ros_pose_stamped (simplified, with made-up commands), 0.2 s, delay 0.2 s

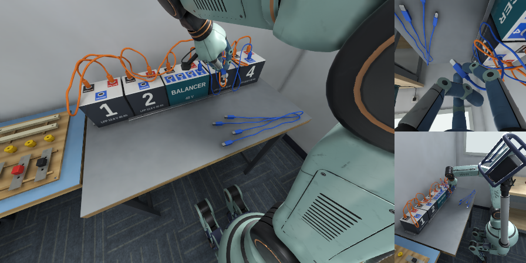R 459 -85 212, 9 -60 -80, 86 -36 37, 18, tips 0 28 102, 15 4 148, -7 -1 146. Base. Camera 87 180 448, 54 -24 -81, -41 -91 0
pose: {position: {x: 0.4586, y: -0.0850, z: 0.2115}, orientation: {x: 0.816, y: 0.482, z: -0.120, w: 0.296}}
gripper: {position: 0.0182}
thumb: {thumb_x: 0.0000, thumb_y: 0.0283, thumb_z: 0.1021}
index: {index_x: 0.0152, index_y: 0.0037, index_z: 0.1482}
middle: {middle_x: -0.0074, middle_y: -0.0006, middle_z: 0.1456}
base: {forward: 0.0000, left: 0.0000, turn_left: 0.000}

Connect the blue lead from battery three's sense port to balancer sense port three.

pose: {position: {x: 0.5112, y: -0.0409, z: 0.2090}, orientation: {x: 0.873, y: 0.318, z: -0.050, w: 0.367}}
gripper: {position: 0.0031}
thumb: {thumb_x: 0.0000, thumb_y: 0.0280, thumb_z: 0.1015}
index: {index_x: 0.0004, index_y: 0.0016, index_z: 0.1423}
middle: {middle_x: 0.0064, middle_y: -0.0008, middle_z: 0.1386}
